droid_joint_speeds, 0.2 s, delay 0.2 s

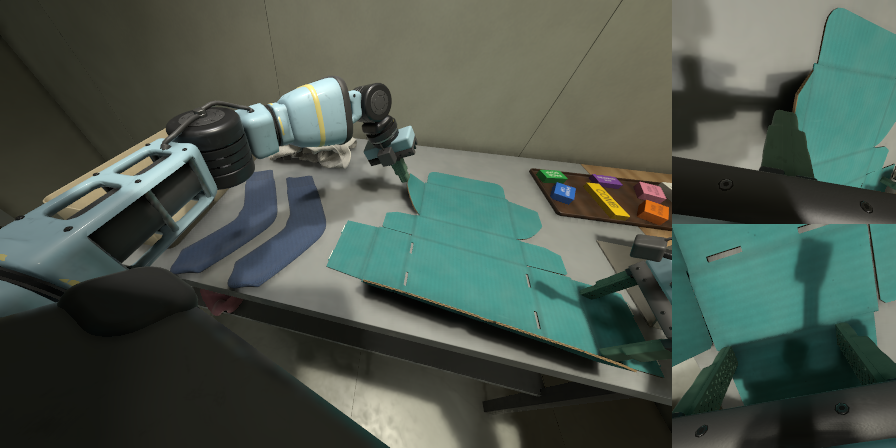R joints 134 52 -104 95 105 -76 -56, 548 -269 816, -2 21 -98, 99 12 0, 93. L joints 124 23 -89 52 108 -64 33, 733 129 844, 25 -48 -84, 6 -86 51, 0. Torso joints 286. Base. Head 30 47. Camera 216 41 1187, 59 34 -73, 50 -87 0

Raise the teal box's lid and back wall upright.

[0.00, 0.00, 0.00, 0.00, 0.00, 0.00, 0.00, 0.15, 0.07, 0.24, 0.11, 0.40, 0.05, -0.01, 0.20, 1.00, 0.000, 0.000, 0.000, 0.00, 0.00, 0.00]
